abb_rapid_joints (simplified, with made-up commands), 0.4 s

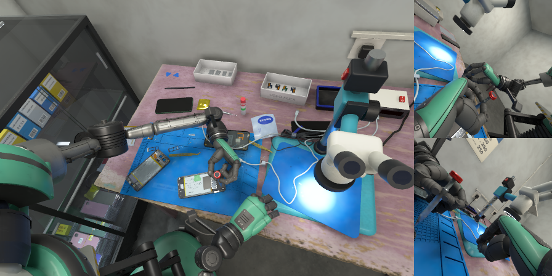R joints 24 21 -61 106 -42 -53 67, 495 46 49, 61 10 -79, 76 24 61, 0, tips 13 40 123, 21 48 125, 4 50 125, -12 51 122, -28 53 109. L joints 38 36 -39 62 128 -95 -19, 407 148 87, -81 -57 -15, -58 81 2, 0, tips 18 -38 106, 19 -54 107, 7 -45 63, -10 -43 56, -22 -41 51. Torso joints 246. Camera 362 -77 694, 13 52 -84, 88 -45 -15
T_ROB_R: MoveAbsJ [23.8,20.6,-61.3,105.8,-41.8,-53.1,66.9], v10, fine, tool0;
T_ROB_R: g_MoveTo 0.0;
T_ROB_R: Set_thumb [13.1,39.6,123.1];
T_ROB_R: Set_index [20.9,48.4,124.9];
T_ROB_R: Set_middle [4.2,49.6,125.0];
T_ROB_R: Set_ring [-12.3,51.0,121.8];
T_ROB_R: Set_little [-27.8,52.8,109.2];
T_ROB_L: MoveAbsJ [38.2,36.0,-38.6,61.7,128.3,-95.2,-19.4], v10, fine, tool0;
T_ROB_L: g_MoveTo 0.0;
T_ROB_L: Set_thumb [18.1,-37.8,105.6];
T_ROB_L: Set_index [19.0,-54.3,107.2];
T_ROB_L: Set_middle [6.8,-45.3,62.8];
T_ROB_L: Set_ring [-10.4,-43.0,56.3];
T_ROB_L: Set_little [-21.8,-41.3,51.1];
Set_torso [245.9];

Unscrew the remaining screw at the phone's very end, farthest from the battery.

T_ROB_R: g_MoveTo 0.2;
T_ROB_R: Set_thumb [14.7,42.4,122.7];
T_ROB_R: Set_index [22.0,51.3,124.9];
T_ROB_R: Set_middle [4.3,49.6,124.6];
T_ROB_R: Set_ring [-12.3,50.9,121.8];
T_ROB_R: Set_little [-27.7,53.4,109.2];
T_ROB_L: MoveAbsJ [38.5,35.5,-38.7,61.0,128.0,-95.2,-19.6], v10, fine, tool0;
T_ROB_L: Set_thumb [20.6,-53.0,96.6];
T_ROB_L: Set_index [22.1,-39.4,96.5];
T_ROB_L: Set_middle [6.8,-44.9,63.2];
T_ROB_L: Set_ring [-10.6,-42.6,56.3];
T_ROB_L: Set_little [-21.2,-41.0,51.7];
